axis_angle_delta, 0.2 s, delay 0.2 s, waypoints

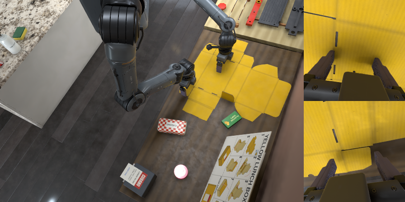R 215 -53 835, 3 5 -100, -49 -87 -5, 94. L 421 100 815, 0 0 -100, -49 -87 0, 94. Base. Camera 230 -734 2015, -17 45 -88, 98 3 -17

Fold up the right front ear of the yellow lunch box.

right position: -0.7 0.5 -2.2; rotation: -0.37 -0.11 0.92 0.4
left position: -0.3 0.0 -0.8; rotation: -0.14 -0.48 0.87 0.5; gripper: 9.4
base: 0.0 0.0 0.0
